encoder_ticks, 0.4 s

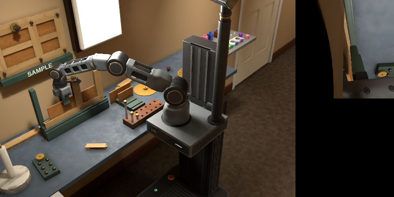R joints 56 58 49 0 74 124, 408 -508 994, -1 0 -100, -1 100 0, 22. Torso joints 542. Base. Camera 1063 882 1964, -56 -61 -56, -71 70 -5
2680,2704,2604,2045,2886,3460,22,542,0,0,2048

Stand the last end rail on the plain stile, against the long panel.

2664,2653,2611,2039,2930,3471,60,542,0,0,2048
